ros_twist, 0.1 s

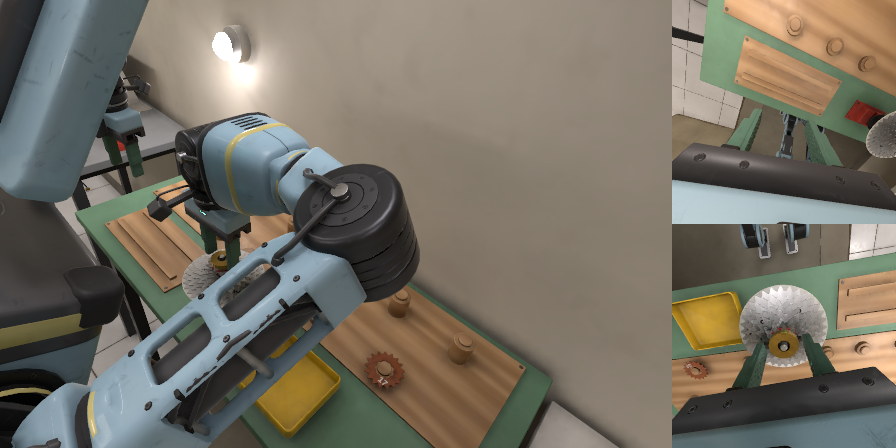R 391 -2 169, 0 0 -100, -8 100 0, 51. L 369 295 221, 1 -1 -100, 17 -99 1, 60. Base. Camera 139 -455 652, 61 49 -62, 69 -72 10

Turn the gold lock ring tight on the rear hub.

right_twist: {linear: {x: -0.002, y: 0.000, z: 0.003}, angular: {x: -0.01, y: 0.03, z: 2.03}}
right_gripper: {position: 0.051}
left_twist: {linear: {x: 0.000, y: 0.000, z: 0.000}, angular: {x: 0.00, y: 0.00, z: 0.00}}
left_gripper: {position: 0.060}
cmd_vel: {linear: {x: 0.000, y: 0.000}, angular: {z: 0.00}}
